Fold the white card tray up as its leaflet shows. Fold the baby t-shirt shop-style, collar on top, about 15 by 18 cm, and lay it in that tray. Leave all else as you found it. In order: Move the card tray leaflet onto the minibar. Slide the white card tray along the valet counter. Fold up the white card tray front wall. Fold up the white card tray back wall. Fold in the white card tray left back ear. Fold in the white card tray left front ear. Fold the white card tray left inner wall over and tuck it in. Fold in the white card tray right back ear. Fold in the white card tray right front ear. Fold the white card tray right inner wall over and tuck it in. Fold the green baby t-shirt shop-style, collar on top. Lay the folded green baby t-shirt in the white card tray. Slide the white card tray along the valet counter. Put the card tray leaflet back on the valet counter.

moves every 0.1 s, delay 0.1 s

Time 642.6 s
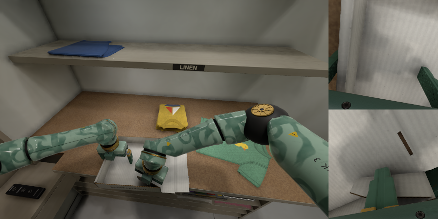C540 R482642298484599500591514461000e555553296 L446647322502600500600498494109e388574281 E506540

R498500497
R502498502
R506496508
R511494514
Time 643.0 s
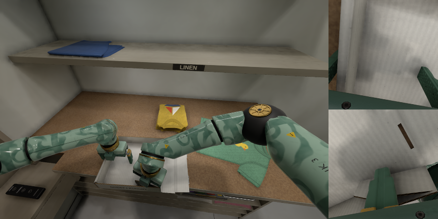C540 R482641298484599500591514461000e556552296 L446647322502600500600498494110e388574281 E506540

R515493515
R519491513500500501500
R522490511501500502500
R524489507500500503500
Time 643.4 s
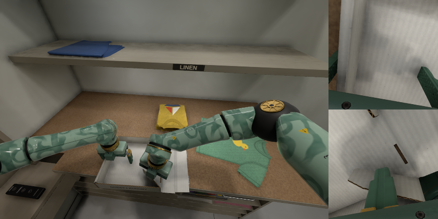C540 R489638303483599501591516461000e564549296 L446647322502600500600498494109e388574281 E506540

R525489503500500505500
R525488499500500506500
R523489496500500506500
R515494496
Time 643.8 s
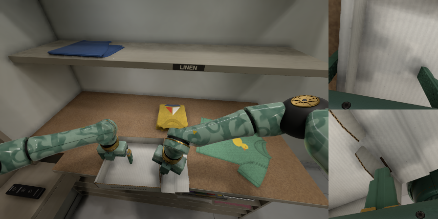C540 R499633304476597501589523461000e579546294 L446647322502600500600498494109e388574281 E506540

R505498498500500501500
R500500500
hold
hold
